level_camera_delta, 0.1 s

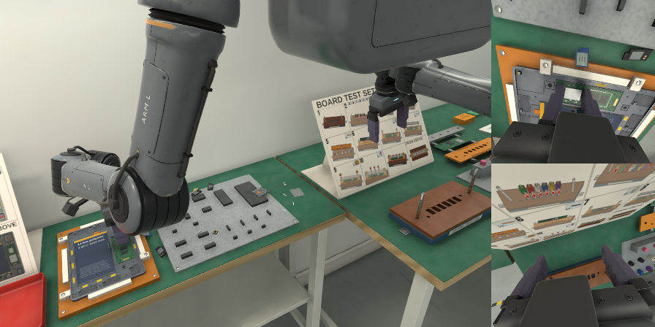R 393 413 881, 18 98 10, 89 -20 42, 94. L -355 563 647, -3 100 2, 46 3 -89, 33. Base. Camera 587, -3 49 87, 100 6 0

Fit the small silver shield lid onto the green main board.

R500500500 L500499500 B500500500
